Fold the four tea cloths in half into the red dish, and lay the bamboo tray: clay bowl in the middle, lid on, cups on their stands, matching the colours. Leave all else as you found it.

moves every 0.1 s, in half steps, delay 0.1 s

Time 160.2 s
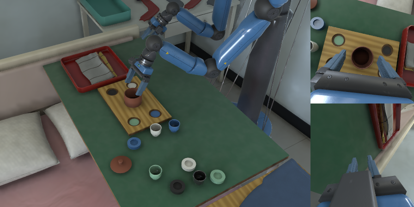C543 R493753665436575483428433481032e598751687 L481746549459588474447500585094e574735574

L501500468497496504494
L501500458497496504500
L500498451497494504500
L498498445497494506495
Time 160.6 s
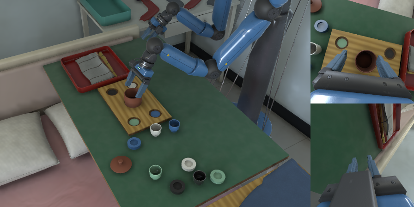C543 R493753665436575483428433481032e598751687 L481747543458587472446501584088e574735572

L499500439495492505500
L500500433495492507494
L497498427495492507500
L498500423495490507494
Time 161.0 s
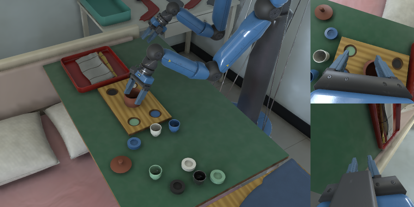C543 R493753665436575483428433481032e598751687 L481746529456584467441500581077e575734568

L496500420495490507500
L495500416495490507494
L493498414495490507500
L492502406493490507494
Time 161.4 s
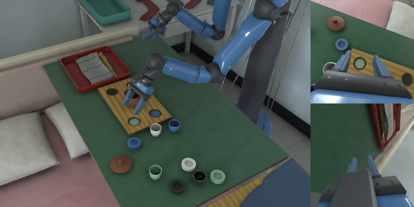C543 R493753665436575483428433481032e598751687 L480747511455580461435500576065e574732561

L492504397493490507500
L491506391493490505495
L489508391493490505500
L490510395493490507494
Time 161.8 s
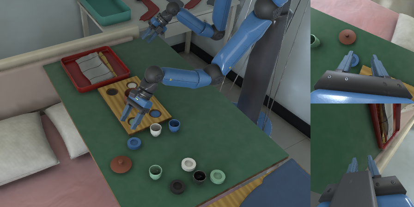C543 R493753665435574483428433481032e598751687 L478748489454576454429500571054e571727553

L491512403495492507500
L489512417495492505495
L490512434493490505500
L491514454493492505496
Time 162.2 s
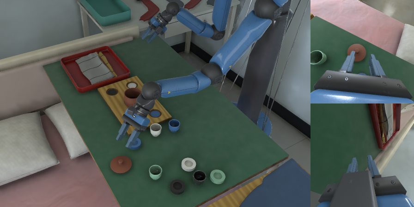C543 R493753665435574483428433481032e598751687 L475751467455572448425500566043e567718543

L490514472495494503500
L492514485498496502500
L495514493498498502500
L497516495498498502500
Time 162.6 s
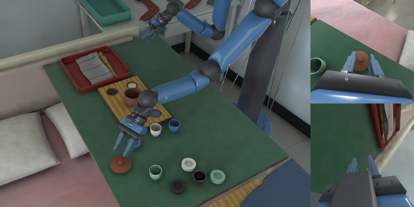C543 R493753665436575483428433481032e598751687 L473754460456570443421500562039e565713539

L496516497
L498512498
L498510500
L500504500500498502500
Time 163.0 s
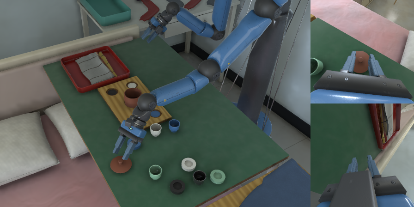C543 R493753665436575483428433481032e598751687 L473757459456569442421500561039e564712539

hold
L500500500
hold
hold
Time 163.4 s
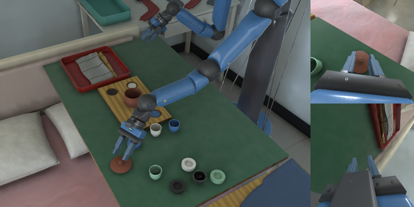C543 R493753665436575483428433481032e598751687 L473758459456568442420500561039e564712539

L500502500
L500506498
L498510498
L498512498
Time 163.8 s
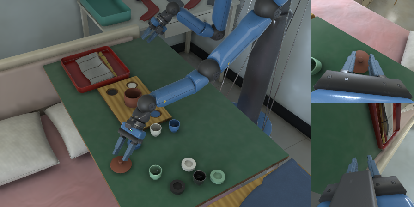C543 R493753665436575483428433481032e598751687 L473759458456568442420500561039e564711539

L498514498
L499516496
L499514496
L498512498
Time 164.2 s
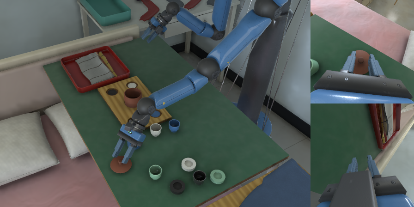C543 R493753665436575483428433481032e598751687 L472762458456568442420500561039e562709538

L500512498
L500508498
L498502500
hold
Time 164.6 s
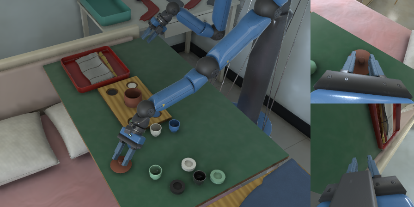C543 R493753665436575483428433481032e598751687 L472765457456568442420500561039e561706537

L500500500
L502500500500500500494
hold
hold
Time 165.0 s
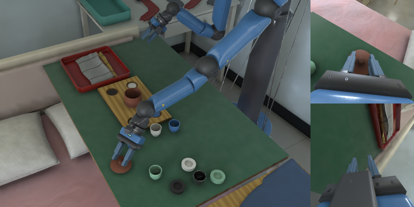C543 R493753665436575483428433481032e598751687 L472765457456568442420500561039e561706536

L500498500500500500494
hold
L500500500500500500494
hold
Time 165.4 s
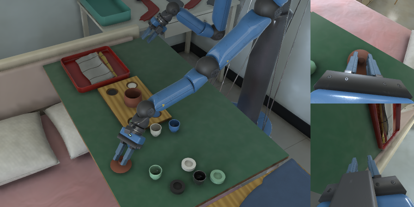C543 R493753665436575483428433481032e598751687 L472765457456568442420500561028e561706537

L500498500500500500494
hold
L500498500500500500494
hold
hold
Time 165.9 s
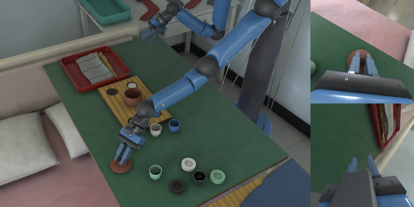C543 R493753665436575483428433481032e598751687 L472765457456568442420500561019e561706536

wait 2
L500496500
L500492500
L500488500
L502486502
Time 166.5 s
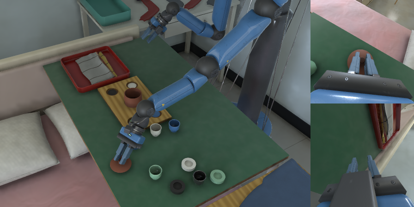C543 R493753665436575483428433481032e598751687 L472764457456568442420500561019e561706536

L502484502
L502480500
L502478500
L502478502
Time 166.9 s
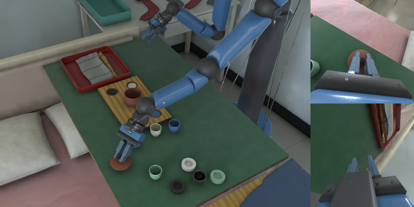C543 R493753665436575483428433481032e598751687 L472760457456568442420500561019e562708537

L501474506500502500500
L502470510
L503466521498504500500
L503462531
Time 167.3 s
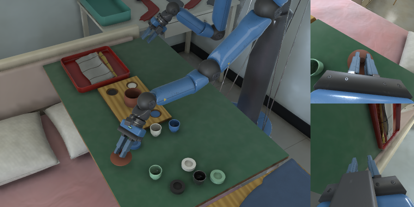C543 R493753665436575483428433481032e598751687 L472755459455568443421500562019e564711539

L506460541500504500500
L504460549
L505466556500504500500
L505472559500506500500
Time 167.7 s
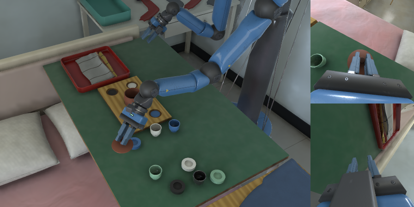C543 R493753665436575483428433481032e598751687 L473746469453568444423500564019e567719544

L506480568500508500500
L506482576500510500500
L505484586500510500500
L506486594500510500500
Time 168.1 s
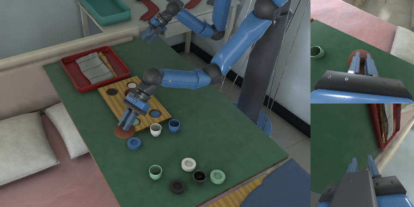C543 R493753665436575483428433481032e598751687 L475741484450568447427500569019e570726551

L507488600500510500500
L506490602500512500500
L505492600500512500500
L506494594500510500500
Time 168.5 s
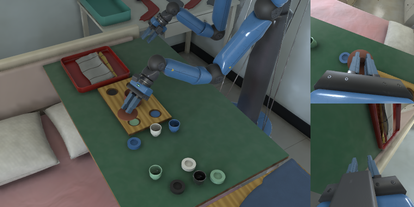C543 R493753665436575483428433481032e598751687 L476739507445568451434500575019e575733561

L506496588500510500500
L505500582502510500500
L504502580502510498500
L504502578500508500500
